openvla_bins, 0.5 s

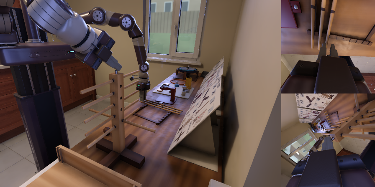R -79 -89 494, 44 32 84, -55 83 -3, 0. L 16 36 1058, -3 93 36, -58 28 -76, 16. Base. Camera 469, 2 -93 -37

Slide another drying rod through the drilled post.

128 128 128 128 128 128 1 130 128 132 127 129 128 43 128 128 128
